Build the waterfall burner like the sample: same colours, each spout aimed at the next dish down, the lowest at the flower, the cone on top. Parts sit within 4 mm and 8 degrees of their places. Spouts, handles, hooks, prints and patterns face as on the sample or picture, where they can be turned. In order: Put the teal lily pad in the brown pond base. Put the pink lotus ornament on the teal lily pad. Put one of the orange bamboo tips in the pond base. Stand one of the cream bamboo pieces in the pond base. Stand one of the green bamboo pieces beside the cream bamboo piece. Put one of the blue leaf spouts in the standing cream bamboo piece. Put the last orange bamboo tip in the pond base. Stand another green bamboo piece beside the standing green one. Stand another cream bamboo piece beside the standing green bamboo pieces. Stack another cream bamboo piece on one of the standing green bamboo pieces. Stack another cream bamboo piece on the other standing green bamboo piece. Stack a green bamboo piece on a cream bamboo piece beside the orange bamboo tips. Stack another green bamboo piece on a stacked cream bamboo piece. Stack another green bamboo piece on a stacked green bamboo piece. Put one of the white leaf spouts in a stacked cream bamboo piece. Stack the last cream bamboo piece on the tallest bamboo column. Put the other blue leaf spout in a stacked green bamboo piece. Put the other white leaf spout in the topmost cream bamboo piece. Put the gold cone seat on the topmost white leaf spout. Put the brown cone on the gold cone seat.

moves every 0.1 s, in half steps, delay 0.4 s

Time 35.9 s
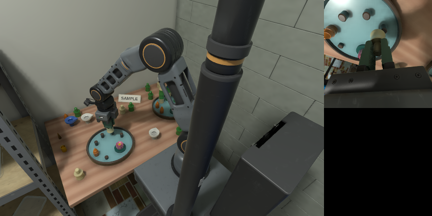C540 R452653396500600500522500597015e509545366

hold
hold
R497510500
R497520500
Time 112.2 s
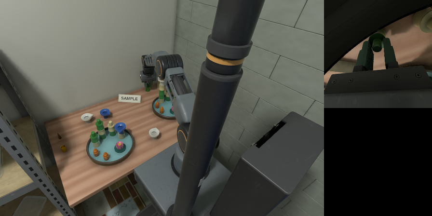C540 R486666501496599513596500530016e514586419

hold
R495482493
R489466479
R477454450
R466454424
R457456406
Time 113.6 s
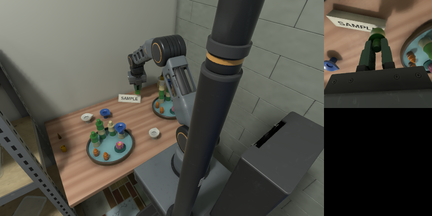C540 R470649465496599514596500530015e510557395

R453464400
R454464401
R454464401499500501500
R453464402
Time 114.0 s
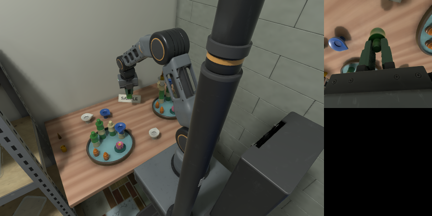C540 R461642445496599514596500530015e510549382

R453464400
R454466401
R453464400
R453466400
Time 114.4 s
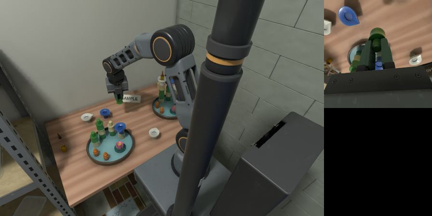C540 R452634424496599514596500530015e512545371

R453468400
R453480402
R454496406
R463528424
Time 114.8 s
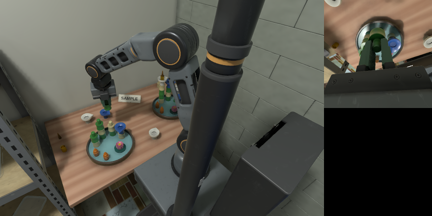C540 R443627403496599514596500530015e514542362

R476554449
R487560475
R494548492
R499526499
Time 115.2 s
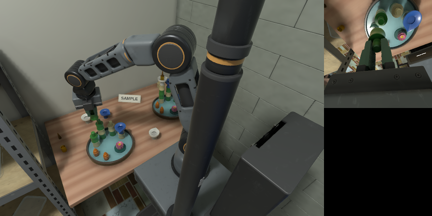C540 R434627384496599514595500530015e511543358

hold
hold
hold
R501510501
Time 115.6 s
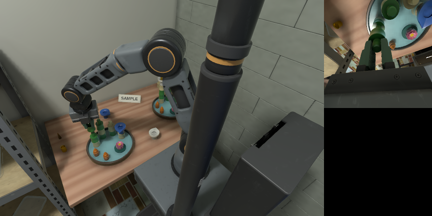C540 R432637381496599513596500530015e506545358

R503520503
R503528503
R500526503
R500526500
R500526500
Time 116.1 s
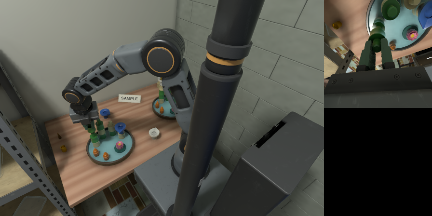C540 R433639381496599513596500530015e505545358

R500520500
R500512500
R500504500
hold
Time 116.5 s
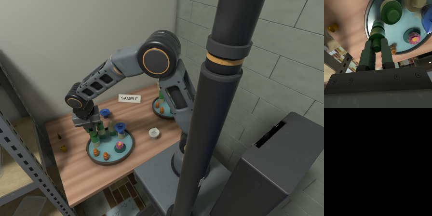C540 R433644381496599513596500529015e502546359

hold
R500500500500500500511
hold
hold
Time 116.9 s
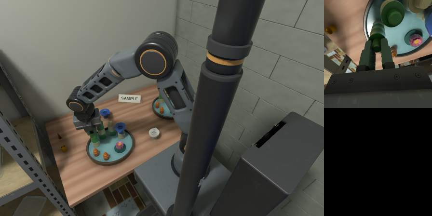C540 R433646381496599514596500530015e501547359

hold
hold
R500498500
hold
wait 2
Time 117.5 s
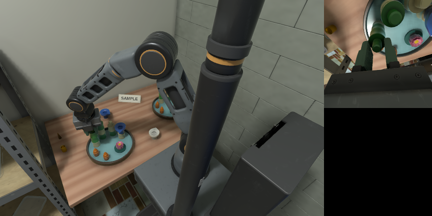C540 R433647381496599514596500530026e501547359

R500480500
R500458503499500501540
R494448513499506501500
R485454529499512499500
R469476556497524497500
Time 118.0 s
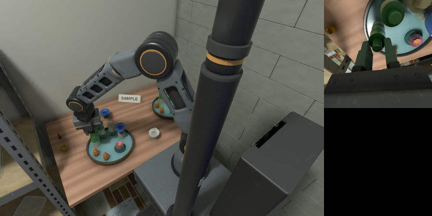C540 R433645381496599514596500530026e502546359

R458500578496536499500
R452514591493546499500
R451518592492552501500
R452520591493556502500
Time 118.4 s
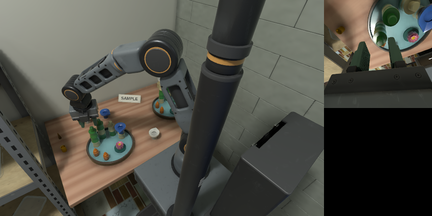C540 R429636387497599512598500521048e503546361

R450526590493558502500
R453538584492556503500
R458554575493552505500
R468568554496544504500
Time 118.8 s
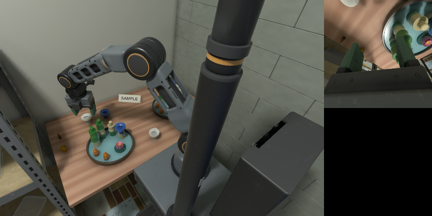C540 R419639406501600507599500485066e490557371

R480576535496538504500
R488564516497524503500
R496544504500514503500
R499522499
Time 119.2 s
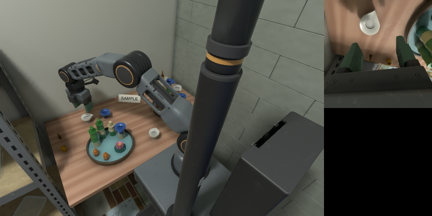C540 R410650421501600501586499449066e480573382

hold
hold
R500500500
R500502500
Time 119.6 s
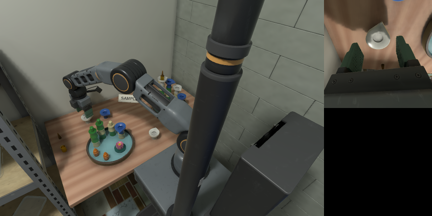C540 R408660423500600500579500439066e477578385

R500508500
R500516500
R499526499
R500532500500500500477
R500524500
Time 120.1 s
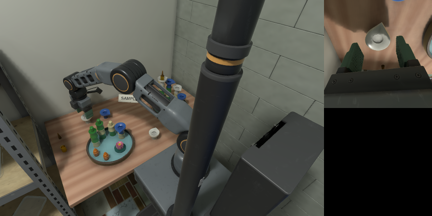C540 R408661423500600500579501439066e477579385

R500512500
hold
R500502500
hold
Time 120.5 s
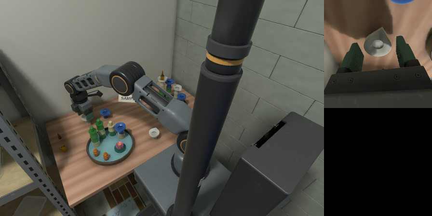C540 R408666423500600500579501439064e476581385

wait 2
R500500500499500499490
hold
R500500500500500500500
hold
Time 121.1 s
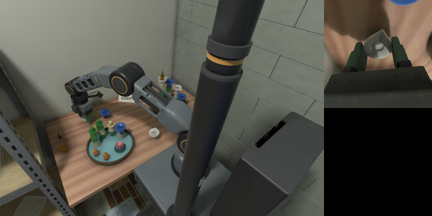C540 R408667423500600500579501439050e476581385

hold
R501480499
R505458497500502500500
R519432490500512500500
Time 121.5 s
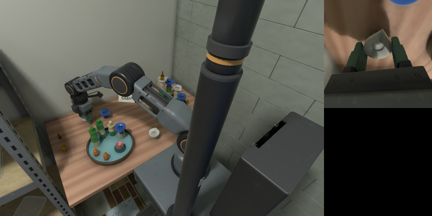C540 R408667423500600500579500439050e476582386

R536422481500526500500
R555424468500540500500
R567436458500548500500
R575448454499552499500
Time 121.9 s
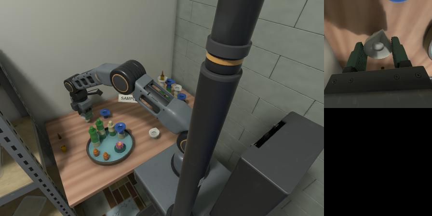C540 R410659422500600500577500436050e478576384

R581454451499556499500
R585458449499558499500
R582460450500556500500
R579470453500548500500
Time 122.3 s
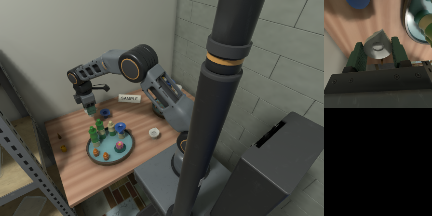C540 R423645414500600500553501415050e490559377

R572480457499538499500
R552498468499524499500
R530512481500514500500
R512514492500506500500
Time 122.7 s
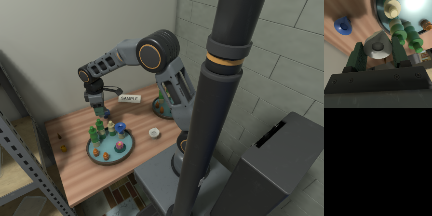C540 R440637404499600501516501401050e506546368

hold
hold
hold
R497506503
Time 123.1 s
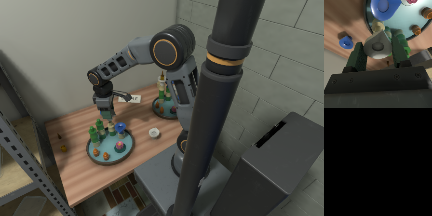C540 R448638400500600500504500400050e512543365

R495514503
R496524502
R499528501
R500530500
R500530500
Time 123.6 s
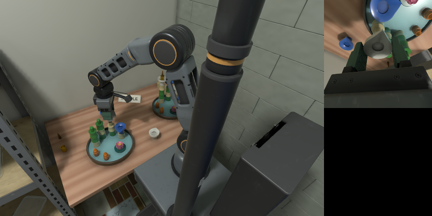C540 R448639400500600500504500400050e510544366

R500522500
R500514500
R500506500
hold
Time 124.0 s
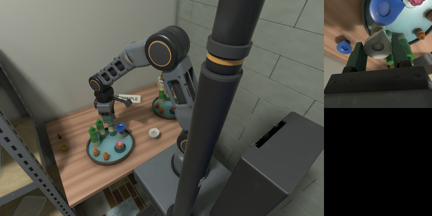C540 R447646400500600500504500400050e507545367

hold
R500502500500500500510
R500500500
hold
hold
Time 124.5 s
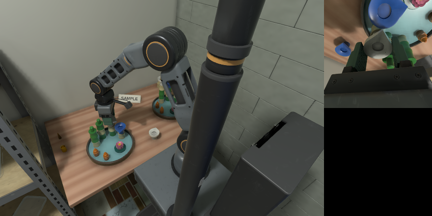C540 R447647400500600501504501400050e507546368

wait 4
R500498500
hold
hold
hold
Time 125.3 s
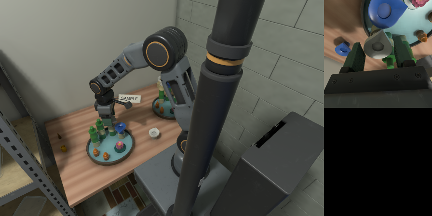C540 R447647400500600500504501400060e507546368

R500476500500500500472
R501450501
R501418501
R500400500
R501388499499494499500
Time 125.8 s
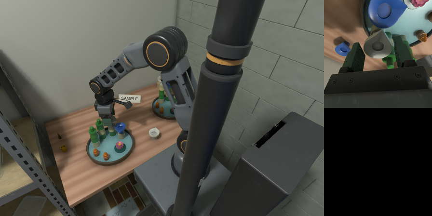C540 R447647400500600500504500400060e508545367

R501384499498486496500
R501386501500480494500
R501384501501476496500
R503384503502472494500
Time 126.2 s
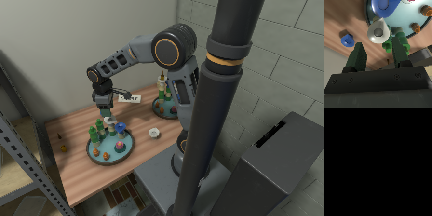C540 R447629400500600500504500400042e516542363

R504388504501468493500
R510406516501470493500
R519428533501470493500
R532466558502470494500
